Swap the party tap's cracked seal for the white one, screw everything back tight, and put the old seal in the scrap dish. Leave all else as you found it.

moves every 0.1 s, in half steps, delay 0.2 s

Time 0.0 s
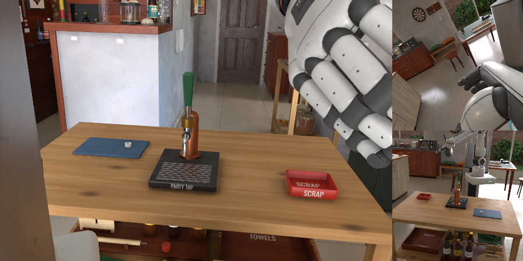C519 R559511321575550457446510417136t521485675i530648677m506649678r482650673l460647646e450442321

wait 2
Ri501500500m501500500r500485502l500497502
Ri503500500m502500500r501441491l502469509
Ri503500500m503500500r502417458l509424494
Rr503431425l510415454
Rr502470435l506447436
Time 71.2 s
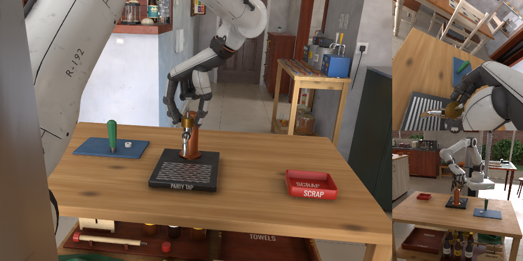C519 R497563461500600498416501554039t522536677i534596678m508597678r486557592l470555582e475476364

R498496496503578497500
R498494496503568497500
R497496497504562495500
R497498497503554497500
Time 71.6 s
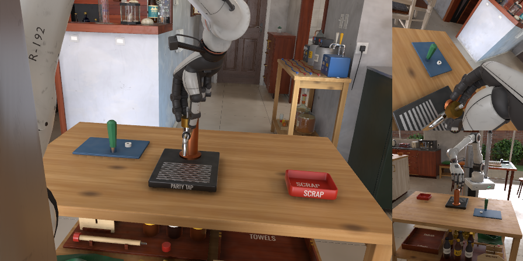C519 R497563461499600498465501593039t522536677i534596678m508597678r486557594l469555584e465466349

R497496497503548497500
R498496499503544497500
R498498499500542497500
R498498499500540497500
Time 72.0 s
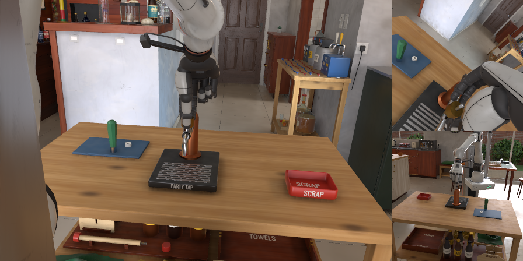C519 R497563460499600499506501600039t522536677i534596678m508597678r486557594l469555584e458462341

R497498500500538497500
R497496500501538498500
R498498499501540498500
R498498499500542497500
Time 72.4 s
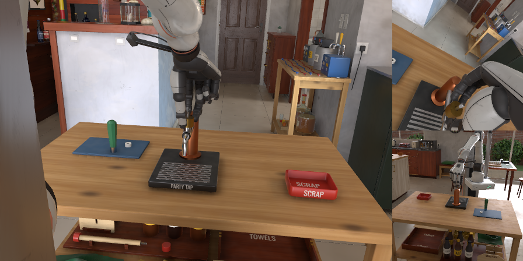C519 R496563460500600500536501593039t522536677i534596678m508597678r486557594l469555584e455461339

R498498499498546499500
R498498499498550499500
R500500500498562499500
R499500502500576497500
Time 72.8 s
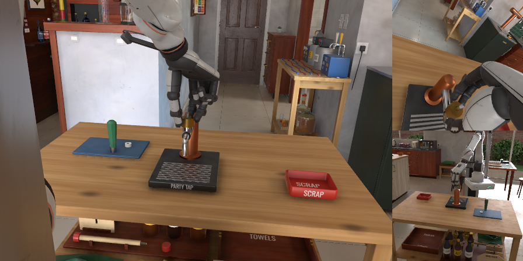C519 R496563460499600500564500577039t522536677i534596678m508597678r486557594l469555584e453461339

R500500500498586496500
R500498500497592497500
R500500500498594499500
R500502500498594499500
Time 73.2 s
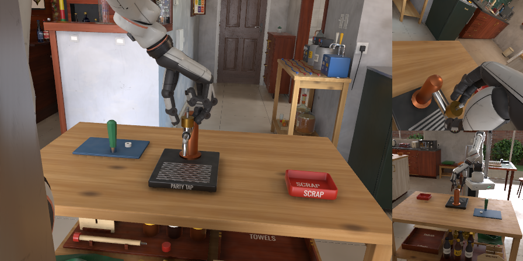C519 R496563461500600501595500532039t522536677i534596678m508597678r486557594l469555585e452464349

R500502500496594499500t500503500i500498500m501499500
R500502500496590502500t500506500i500495500m501496500
R500502500497588500500i500495500
R500502497499568502500t499505500i500495500m500496500
